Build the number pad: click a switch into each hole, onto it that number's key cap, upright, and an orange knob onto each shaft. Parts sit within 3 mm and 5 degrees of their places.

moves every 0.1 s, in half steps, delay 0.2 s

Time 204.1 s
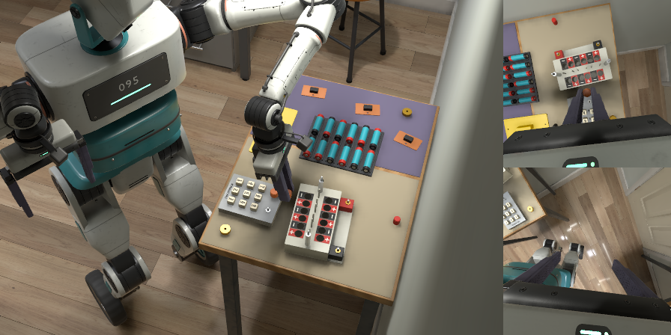C554 R394778438500600500419500441128e327736416 L507821467520598493466500406019e531734533

L484524508
L492516502
L496508500
L498504501
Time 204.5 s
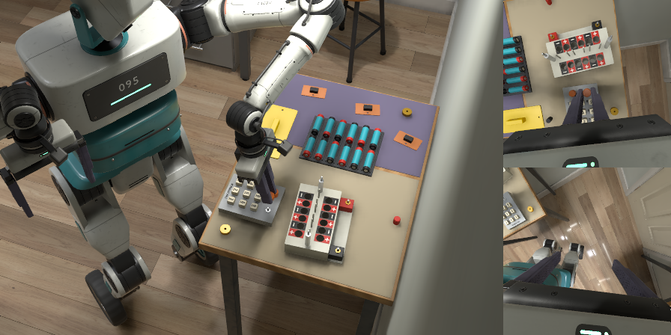C554 R394778438500600500419500441128e327736416 L501828470520598493466500406019e530736530

hold
hold
L500500500
hold
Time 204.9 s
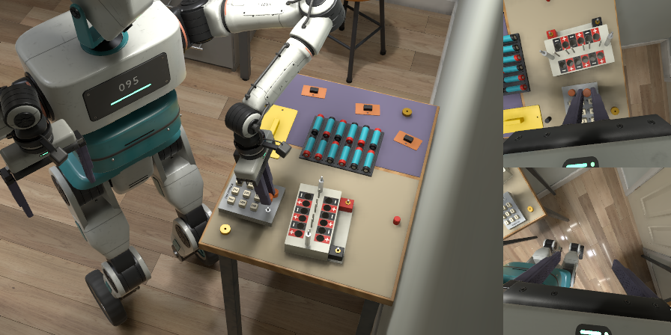C554 R394778438500600500419500441128e327736416 L501829470520598493466500406019e531736530

hold
L498514501
L497528499
L499532498
L500530500
L501522502
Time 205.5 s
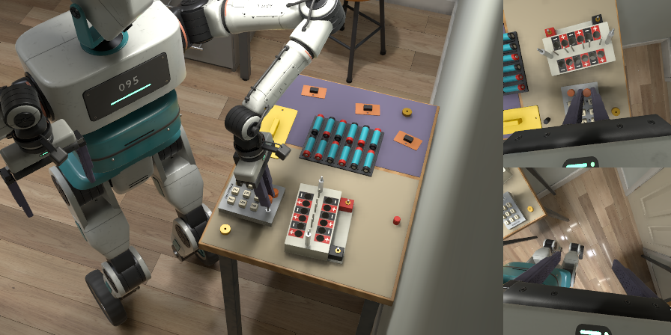C554 R394778438500600500419500441128e327736416 L500833470520598493466500406019e531739528

L500514500
L500512500
L500512500
hold
